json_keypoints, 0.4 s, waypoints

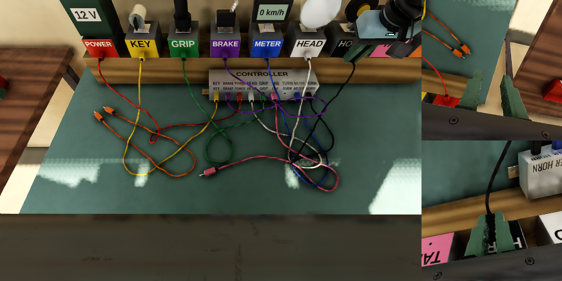R 638 -370 124, 30 0 -95, 0 100 0, 11. L 439 402 200, 31 -1 -95, 1 100 -1, 27. Base. Head 0 60. Camera 189 0 462, 50 0 -87, 0 -100 0
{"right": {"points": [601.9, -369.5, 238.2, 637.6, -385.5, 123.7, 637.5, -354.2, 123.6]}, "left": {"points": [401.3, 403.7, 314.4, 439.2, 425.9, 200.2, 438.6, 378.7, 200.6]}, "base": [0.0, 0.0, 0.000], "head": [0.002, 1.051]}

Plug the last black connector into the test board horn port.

{"right": {"points": [613.0, -369.8, 235.6, 652.9, -380.0, 122.5, 652.8, -359.8, 122.4]}, "left": {"points": [403.4, 403.3, 313.6, 441.1, 425.5, 199.4, 440.5, 378.2, 199.8]}}
